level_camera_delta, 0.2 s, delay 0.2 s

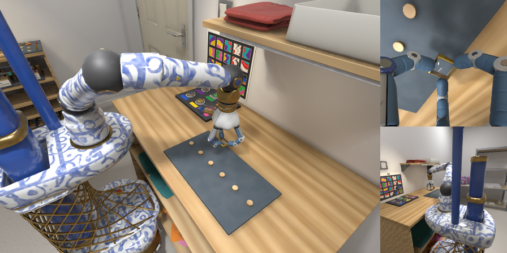R 109 503 532, 0 100 0, 84 0 55, 32, tips 0 -22 132, 22 11 134, -23 11 134. Base. Camera 556, -1 63 78, 100 2 0

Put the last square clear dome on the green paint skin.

R502500615501500500485t500503499i490496495m510497495
